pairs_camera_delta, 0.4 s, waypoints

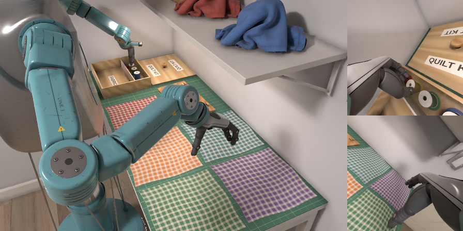R 110 84 817, 4 80 59, 91 -27 31, 96, tips 15 -12 123, 21 106 124, 4 106 125. L -236 -307 1639, 2 80 60, 4 60 -80, 30, tips 15 -24 125, 21 -69 125, 4 -70 126. Base. Camera 1587, -4 -80 -59

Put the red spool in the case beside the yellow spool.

L: position x=+0 y=-8 z=-5 rotation rx=+0.0 ry=-0.1 rz=+0.0 grip=+5 thumb thumb_x=+0 thumb_y=+4 thumb_z=+0 index index_x=+0 index_y=-5 index_z=+0 middle middle_x=+0 middle_y=-4 middle_z=+0
